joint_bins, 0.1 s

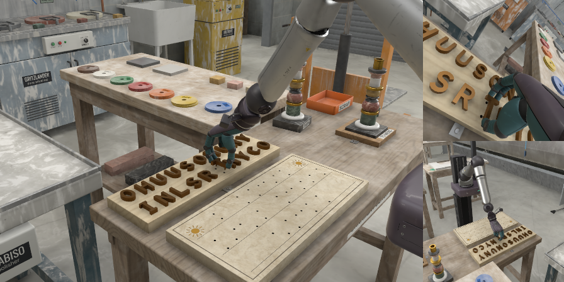R joints 1 59 -3 87 116 7 -121, 669 -4 62, 0 0 -100, 100 8 0, 41, tips 15 18 124, 24 73 125, 6 74 125, -9 40 61, -21 39 55. Torso joints 766. Base. Camera -52 713 601, 66 -62 -43, -68 -73 1

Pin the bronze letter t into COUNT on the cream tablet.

126 125 120 134 133 136 124 69 128 128 128 128 128 128 128 128 128 128 128 127 128 128 128 129 128 128 128
